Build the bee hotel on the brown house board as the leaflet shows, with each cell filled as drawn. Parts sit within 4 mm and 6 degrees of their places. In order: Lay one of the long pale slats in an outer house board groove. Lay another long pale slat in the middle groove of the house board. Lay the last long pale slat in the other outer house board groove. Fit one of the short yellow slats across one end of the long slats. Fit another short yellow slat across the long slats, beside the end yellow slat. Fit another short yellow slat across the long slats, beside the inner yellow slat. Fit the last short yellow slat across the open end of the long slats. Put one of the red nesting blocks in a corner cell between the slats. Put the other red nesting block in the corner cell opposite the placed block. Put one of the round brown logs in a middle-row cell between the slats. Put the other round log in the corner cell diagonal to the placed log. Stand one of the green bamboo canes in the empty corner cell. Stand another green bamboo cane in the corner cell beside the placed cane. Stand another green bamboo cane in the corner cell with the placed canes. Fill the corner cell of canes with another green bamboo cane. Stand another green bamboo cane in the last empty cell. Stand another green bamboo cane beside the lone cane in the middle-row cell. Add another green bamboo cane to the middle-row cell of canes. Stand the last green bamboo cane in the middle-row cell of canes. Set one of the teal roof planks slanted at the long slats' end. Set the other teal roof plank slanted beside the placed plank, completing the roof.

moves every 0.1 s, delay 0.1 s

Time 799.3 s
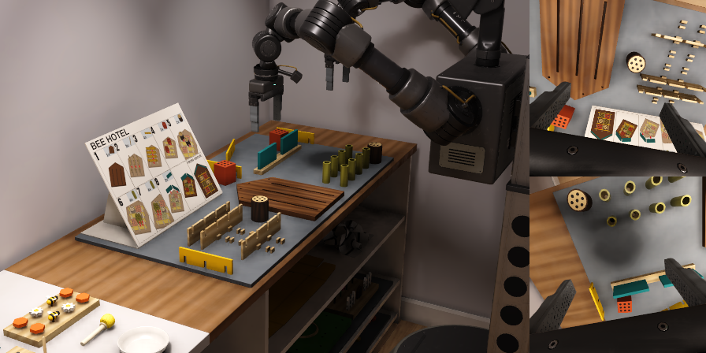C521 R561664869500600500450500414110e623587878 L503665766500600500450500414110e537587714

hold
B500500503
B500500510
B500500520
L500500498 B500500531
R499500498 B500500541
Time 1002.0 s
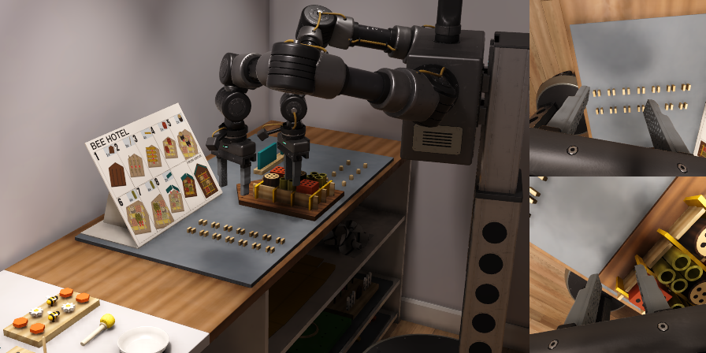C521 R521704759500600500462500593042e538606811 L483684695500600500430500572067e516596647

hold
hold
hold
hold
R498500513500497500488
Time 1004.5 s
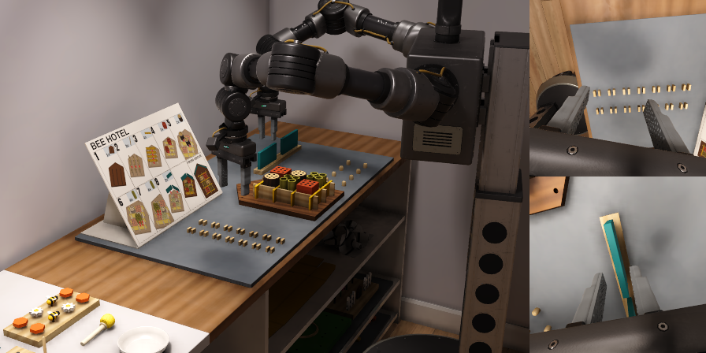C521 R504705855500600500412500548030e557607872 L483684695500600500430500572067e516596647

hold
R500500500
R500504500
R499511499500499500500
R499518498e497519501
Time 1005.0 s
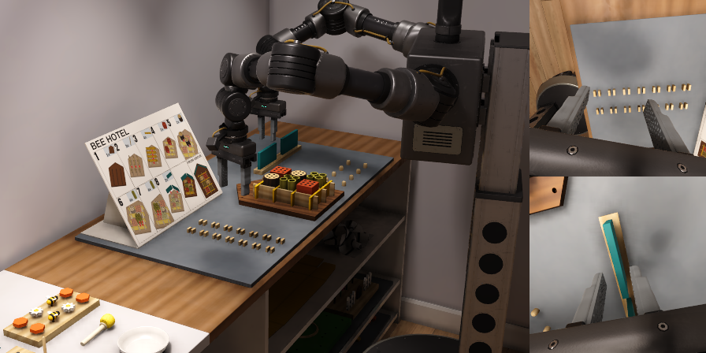C521 R504706855500600500412500548030e557607872 L483684695500600500430500572067e516596647

R499522499e498524503
R500523500e499520503
R501521500
R500515500
R500507500
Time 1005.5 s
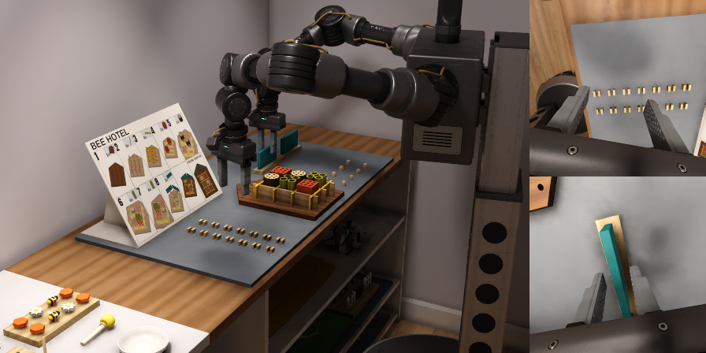C521 R504716855500600500412500547030e555616872 L483684695500600500430500572067e516596647

hold
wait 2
R500500500
R500500500500500500470
hold
hold
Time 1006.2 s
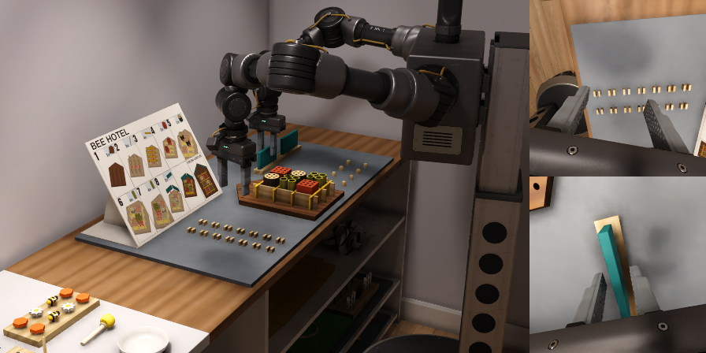C521 R504717855500600500412500547030e555618872 L483684695500600500430500572067e516596647

hold
hold
hold
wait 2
R500488499
R499477496
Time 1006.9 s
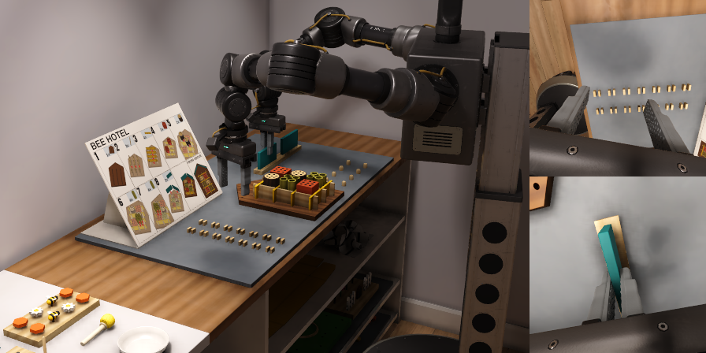C521 R504717855500600500412500547009e555618872 L483684695500600500430500572067e516596647

R495468485500496500500
R492469471500492500500
R487479456500488500500
R485493449500487500500
R483501446500486500500
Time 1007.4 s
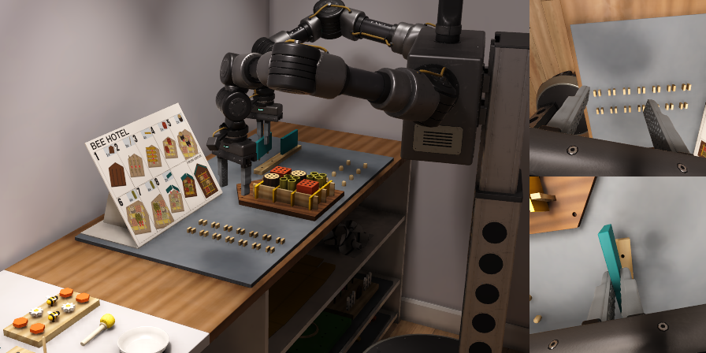C521 R500705842500600500407500536009e553610866 L483684695500600500430500572067e516596647

R483503446500486500500
R483503445500485500500
R484502446500485500500
R484502445500485500500
R483503446500486500500
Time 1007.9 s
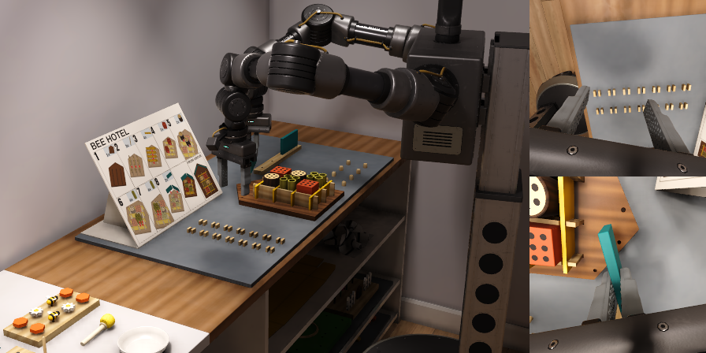C521 R492706815500600500401500512009e542611845 L483684695500600500430500572067e516596647

R484504447500486501500
R485506451499487501500
R490514467500491500500
R495521485500496500500
R499517497
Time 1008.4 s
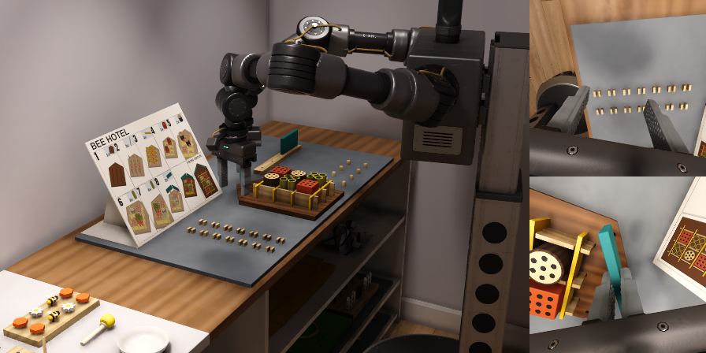C521 R485710793501600501400501492009e536616820 L483684695500600500430500572067e516596647

R500508501
hold
hold
hold
R500502500
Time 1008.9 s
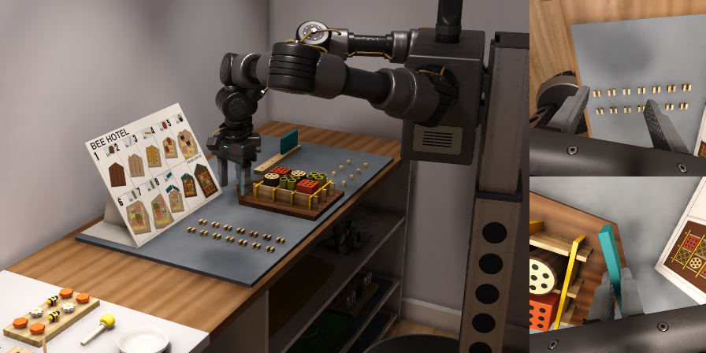C521 R485714793500600500400500492009e536619819 L483684695500600500430500572067e516596647

R500504500500499500500
R501506499
R501506499
R501506500
R501506500
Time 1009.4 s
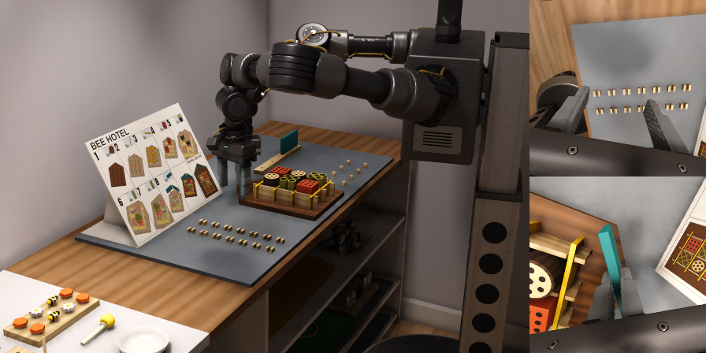C521 R485716793500600501400500491009e536620818 L483684695500600500430500572067e516596647

hold
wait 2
R501500500500500500521
hold
R500499500
R500499500
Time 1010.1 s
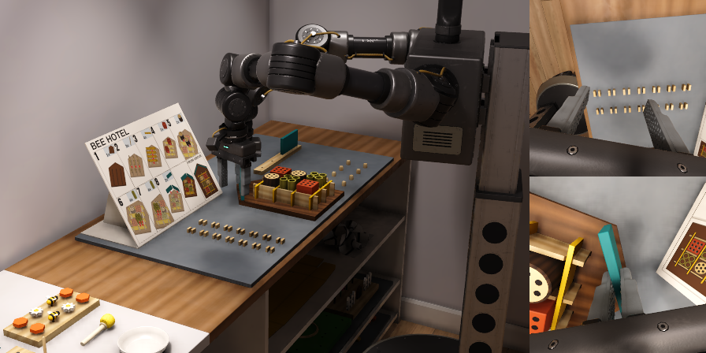C521 R485717793499600500400499491013e536621818 L483684695500600500430500572067e516596647

R500499500
hold
hold
hold
R500487500
R500473501
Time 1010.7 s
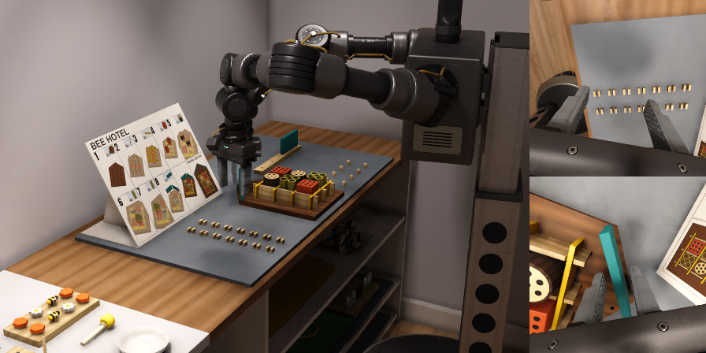C521 R485717793500600500400500491030e536621818 L483684695500600500430500572067e516596647

R502458506500501500500
R506453514500503500500
R512464530500505500500
R518482545499508499500
R521496555499509499500
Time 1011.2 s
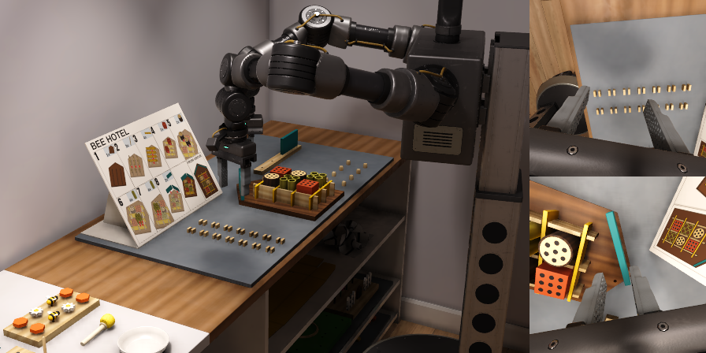C521 R487699798499600501400499495030e538608827 L483684695500600500430500572067e516596647

R521501557500509500500
R522504556500509500500
R523505555500510500500
R522505555500510499500
R522505555500509499500
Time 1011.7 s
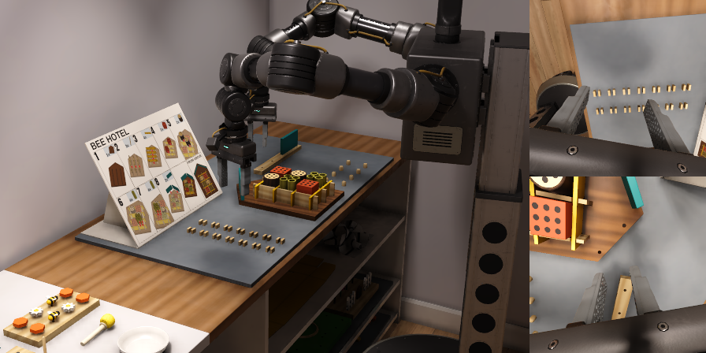C521 R498699826499600500401499511030e547605855 L483684695500600500430500572067e516596647

R522504556500509500500e526498541
R522504556500510500500
R522504556500510500500
R522504556500509500500
R521504556500509500500
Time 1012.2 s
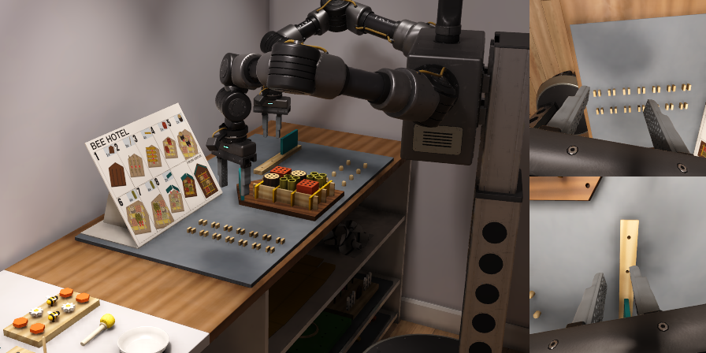C521 R509702853500600500404500527030e560606875 L483684695500600500430500572067e516597647

R522505556500510500500e530509531
R522505555501510499500e529511528
R522505554501509499500
R518503547500508500500
R514503536500506500500
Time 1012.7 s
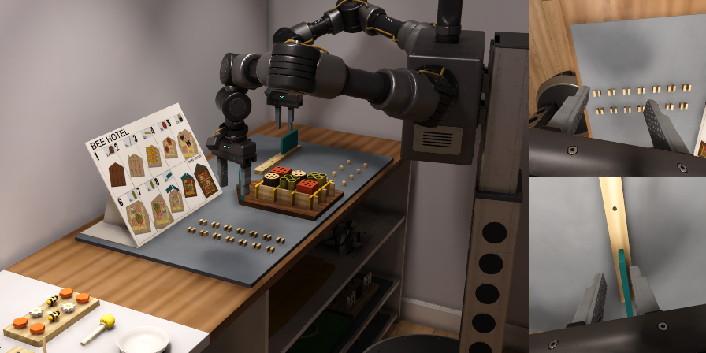C521 R520704881500600500409500542030e575609890 L483684695500600500430500572067e516597647

R507501520
R503500507501501500500
hold
hold
hold
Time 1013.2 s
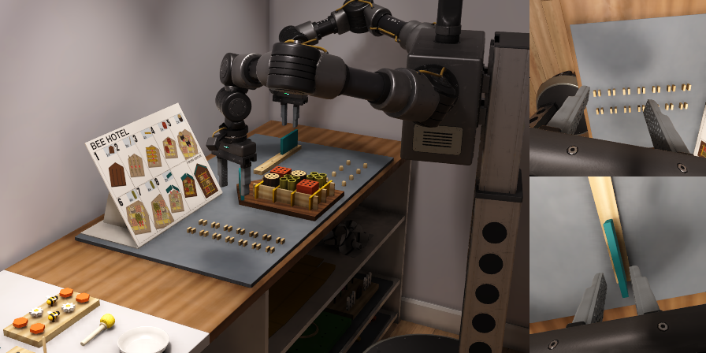C521 R524705891500600500412500547030e580610894 L483684695500600500430500572067e516597647

R499507499
R499515498
R499522498500501500500
R499523499e499520502
R500522500
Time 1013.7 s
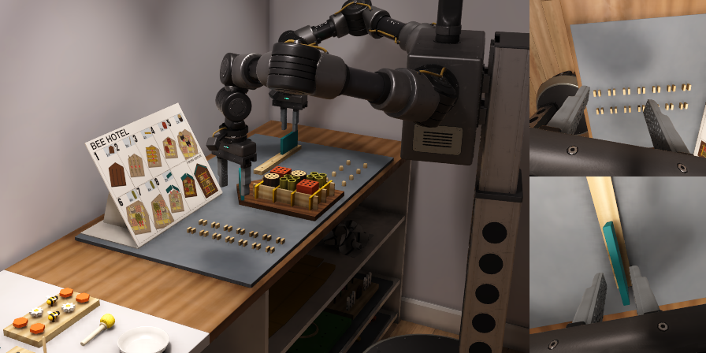C521 R523710890500600500412500548030e578613893 L483684695500600500430500572067e516597647

R501519500
R500511500
hold
hold
hold
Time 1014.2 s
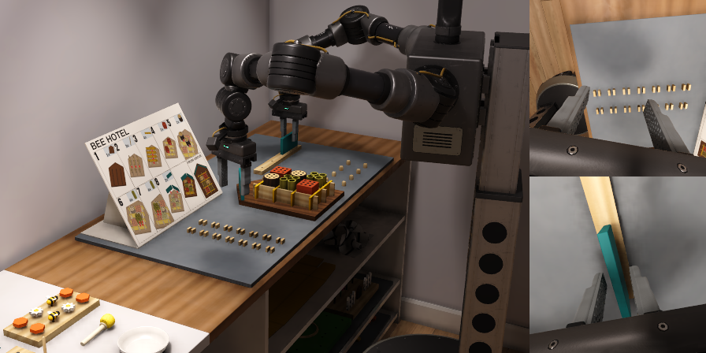C521 R523717890500600500412500548030e577620893 L483684695500600500430500572067e516597647

hold
R500500500500500500470
R500500500
hold
hold
hold
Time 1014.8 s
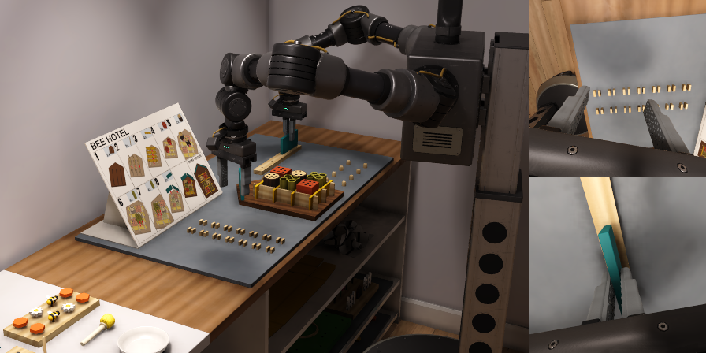C521 R523717890500600500412500548009e577619893 L483684695500600500430500572067e516597647

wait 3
R500488500
R499476497
R495467484500503500500
R491470470500507500500
R485480456500510500500
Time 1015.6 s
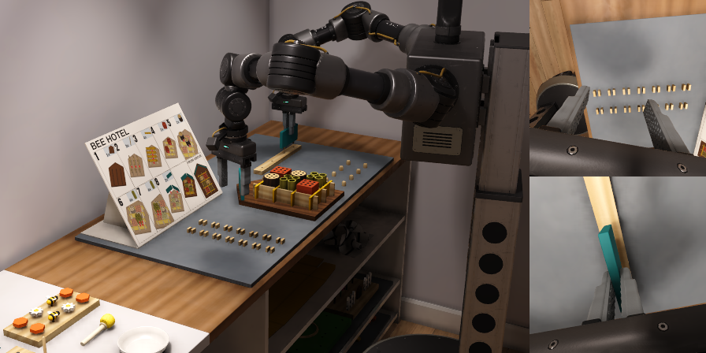C521 R522710888500600500413500549009e578615893 L483684695500600500430500572067e516597647

R482493449500511500500
R481501446500512499500
R481502446499512500500
R482502446499512500500
R482502445500512500500e470497468
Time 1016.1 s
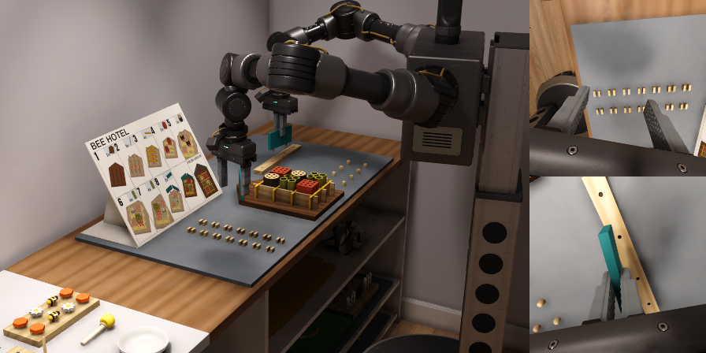C521 R514705864500600500424500565009e567614884 L483684695500600500430500572067e516597647

R481502445500512500500e470494465
R481502445500512500500e471498463
R482502445500512501500e473503462
R482502446500512501500
R482503448500512500500
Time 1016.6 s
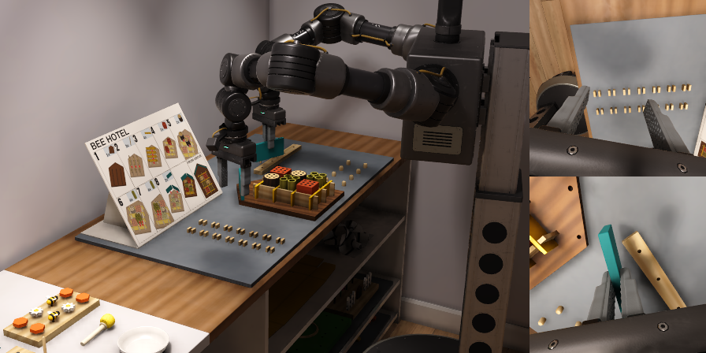C521 R504707834500600501441500581009e549614863 L483684695500600500430500572067e516596647

R483506451499511500500e478503456
R489514466500508500500e485505468
R495521485
R499517497
hold
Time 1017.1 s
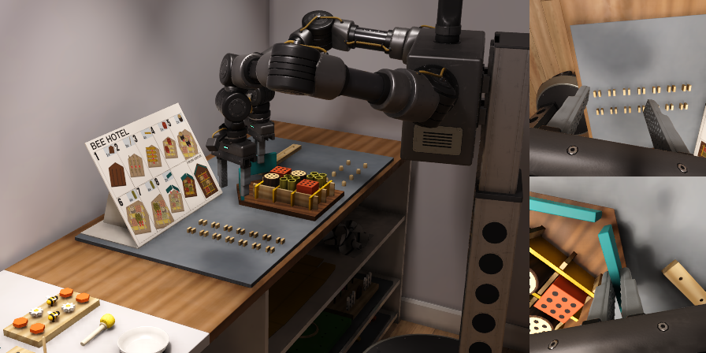C521 R498712817501600501452500588009e543618849 L483684695500600500430500572067e516597647

hold
R501500500
hold
hold
hold
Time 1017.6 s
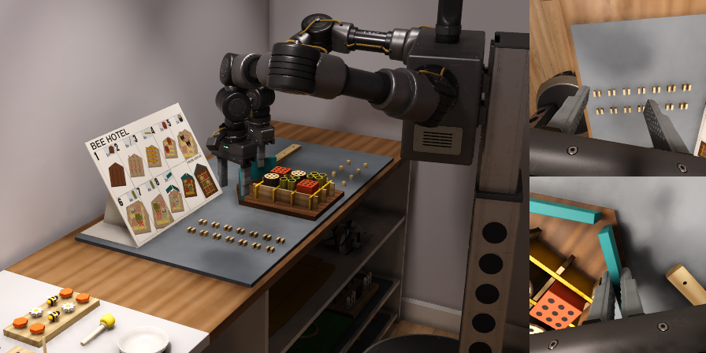C521 R498714817500600500452500588009e543619849 L483684695500600500430500572067e516597647

R501500502
hold
hold
hold
R500502499
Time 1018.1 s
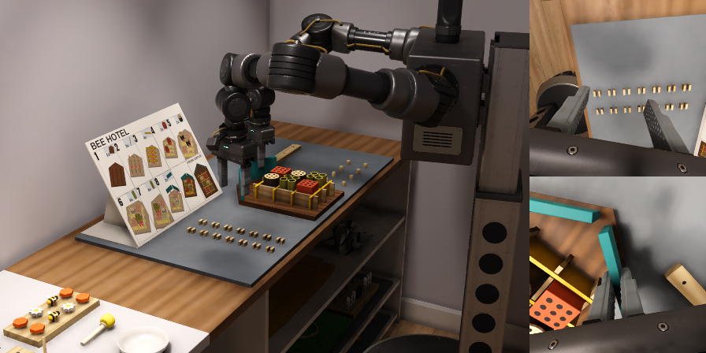C521 R498714817500600500452500588009e543619850 L483684695500600500430500572067e516597647

R499504499
R499506499
R499506500
R500505500
R500503500
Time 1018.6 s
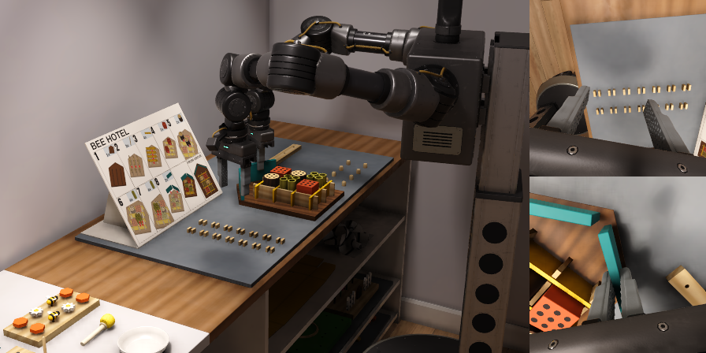C521 R498716817500600500452500588009e542621849 L483684695500600500430500572067e516597647

hold
R500501500
hold
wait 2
R501500500500501500521
R501499500
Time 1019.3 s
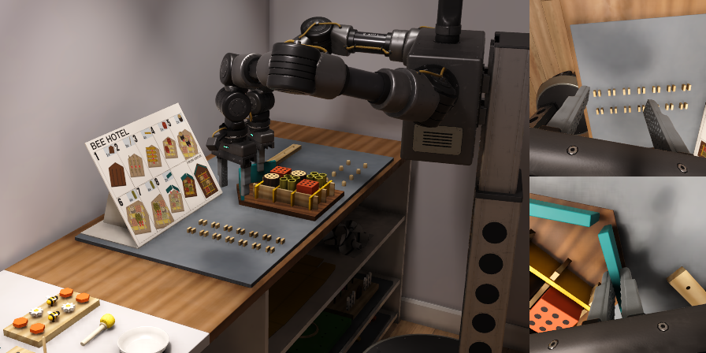C521 R497717817500600500452500588009e542621849 L483684695500600500430500572067e516597647

R500499500500500500500
hold
hold
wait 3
R501500499
hold
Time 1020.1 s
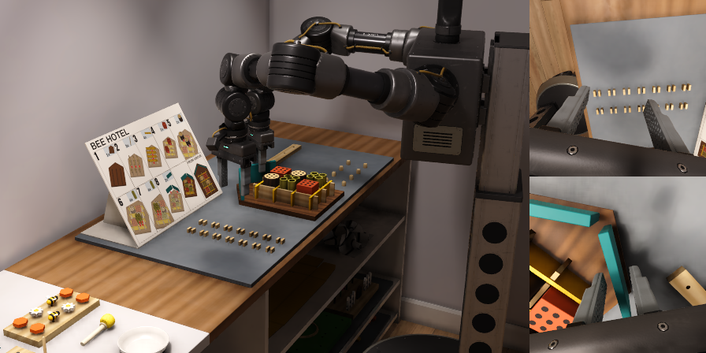C521 R497717817500600500452500588030e542621849 L483684695500600500430500572067e516597647

hold
R500499500
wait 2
R500489500500500500514
R502478501
R512470507
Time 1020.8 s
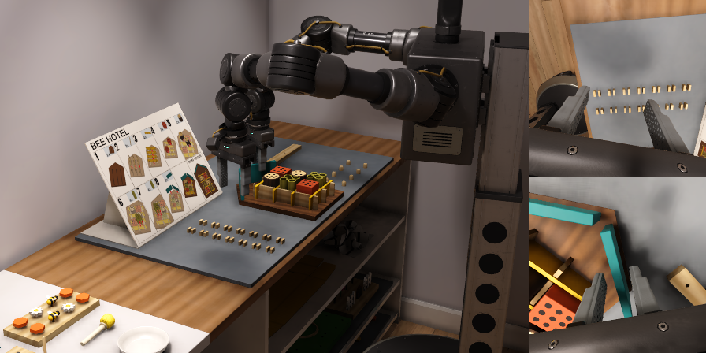C521 R498714817500600500452500588031e542620849 L483684695500600500430500572067e516597647

R524471515
R534475522
R540480526
R543482527e528482541
R544482527e530475536
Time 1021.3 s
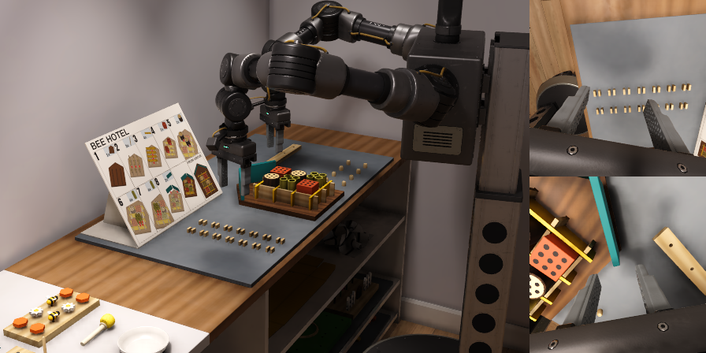C521 R512702825500600500452499588044e550611863 L483684695500600500430500572067e516597647

R544483526e532475534
R544483526e534481534
R544483527e536486534
R542484526e537488533
R536487522e532492526
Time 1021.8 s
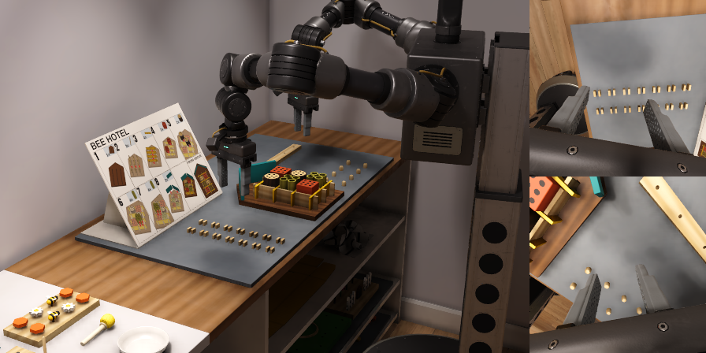C521 R533693838500600500452499588044e567601881 L483684695500600500430500572067e516597647

R527490516e525494519
R515494509e514497510
R506498503500500500500e506498504
hold
R499500500
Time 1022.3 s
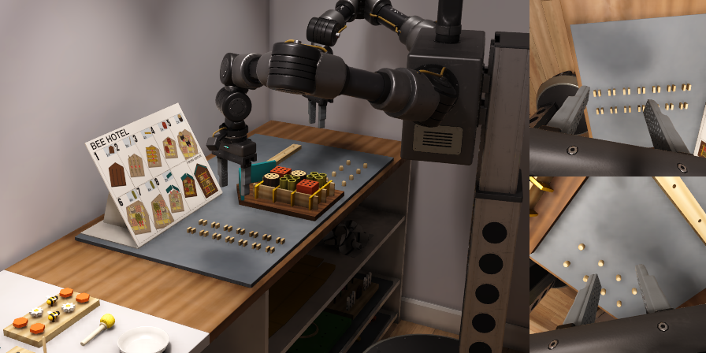C521 R543690844500600500452500588044e577598889 L483684695500600500430500572067e516596647

hold
hold
hold
hold
hold
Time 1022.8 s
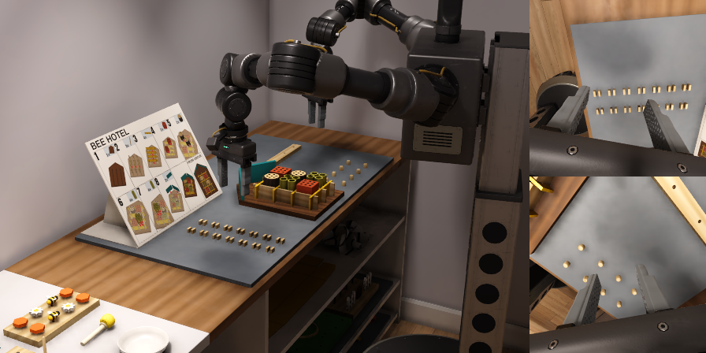C521 R543690844500600500452500588044e577598889 L483684695500600500430500572067e516596647

hold
hold
hold
hold
